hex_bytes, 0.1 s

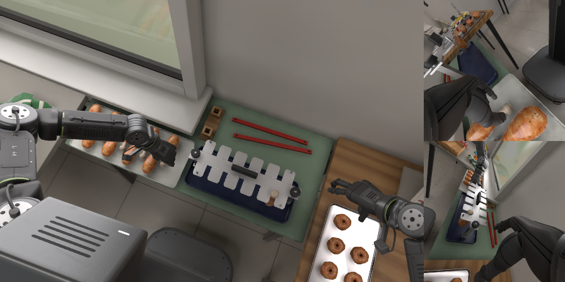R 324 807 137, 0 100 0, -61 0 80, 81, tips 13 -11 103, 20 88 105, 5 90 105, -9 34 55, -18 33 50. L -180 1028 317, -17 98 8, -90 -19 39, 18, tips 13 -18 105, 13 -61 105, 5 -37 62, -9 -33 56, -18 -33 50. Base. Camera 1839, -2 93 35, 100 2 0

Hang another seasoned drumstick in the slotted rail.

8008008008008008000008008008008008008008008008008008008008008008008007F4854800800800C65800800800800800800800800800800800800800800800800800800
